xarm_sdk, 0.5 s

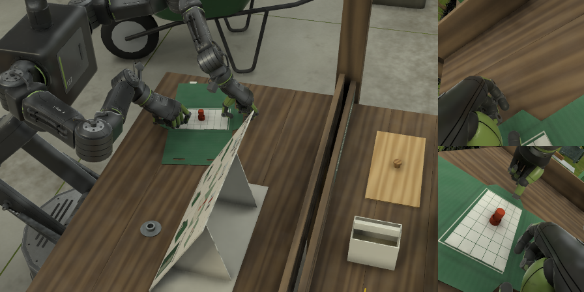R 402 1 20, 4 15 -99, 98 17 6, 28, tips 16 17 107, 16 76 108, 6 44 74, -10 40 66, -21 39 60. L 591 75 17, -12 -5 -99, -98 -18 13, 19, tips 16 -24 106, 17 -71 107, 6 -43 74, -10 -40 66, -22 -39 59. Base. Camera 1007 -1416 1248, -23 72 -65, 96 28 -4
right.set_servo_cartesian([401.6, 1.0, 20.4, 176.3, -7.8, 100.6])
right.set_gripper_position(247)
right.move_thumb(16.2, 16.9, 106.6)
right.move_index(16.1, 75.9, 107.6)
right.move_middle(6.2, 43.8, 74.1)
right.move_ring(-9.7, 40.2, 66.3)
right.move_little(-21.2, 39.0, 59.6)
left.set_servo_cartesian([591.1, 74.8, 17.0, 172.7, -1.5, -79.5])
left.set_gripper_position(165)
left.move_thumb(16.4, -23.7, 106.0)
left.move_index(16.8, -71.2, 106.8)
left.move_middle(6.2, -43.4, 73.9)
left.move_ring(-9.6, -40.4, 65.8)
left.move_little(-21.5, -39.1, 59.4)
base.move(0.0, 0.0, 0.0)

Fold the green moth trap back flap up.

right.set_servo_cartesian([402.1, -8.1, 9.5, 176.9, -8.2, 100.6])
right.set_gripper_position(246)
right.move_thumb(16.3, 17.5, 106.6)
right.move_index(15.8, 76.0, 107.6)
right.move_middle(6.2, 43.8, 74.2)
right.move_ring(-9.7, 40.2, 66.4)
right.move_little(-20.6, 38.6, 59.6)
left.set_servo_cartesian([596.9, 64.0, 9.9, 172.3, -0.5, -79.5])
left.set_gripper_position(89)
left.move_thumb(17.4, -29.5, 105.2)
left.move_index(18.7, -61.7, 105.6)
left.move_middle(6.1, -43.5, 73.6)
left.move_ring(-10.3, -40.3, 64.9)
left.move_little(-21.2, -39.1, 58.6)
base.move(-0.1, 0.0, 0.0)
